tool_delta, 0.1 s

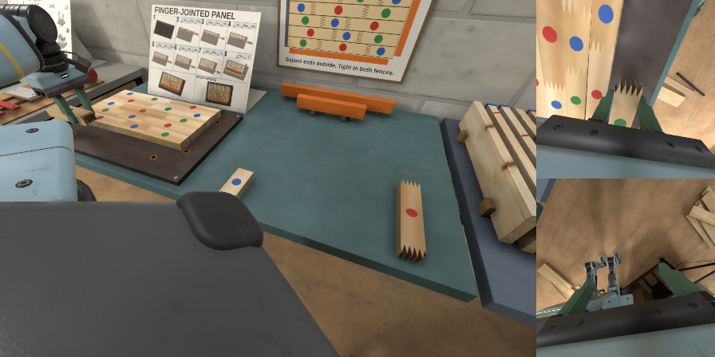R 307 83 -248, 0 100 0, 54 0 -84, 110. L -506 314 576, -1 100 0, -37 -1 -93, 39. Base. Head 57 44. Camera 1241, 0 69 72, 100 0 0

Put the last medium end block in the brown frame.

R500500500 L493499500501499501494
